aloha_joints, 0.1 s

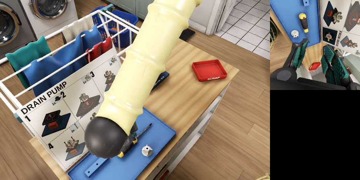R joints 113 -8 55 98 100 82 42, 631 151 239, 23 -50 -84, 75 -45 48, 47. Torso joints 813. Camera 418 387 817, 37 -51 -78, -80 -60 0
[1.974, -0.144, 0.954, 1.709, 1.742, 1.439, 0.725, 0.42, 0.813]

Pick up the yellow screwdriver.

[1.905, -0.169, 0.938, 1.615, 1.782, 1.480, 0.553, 0.42, 0.813]
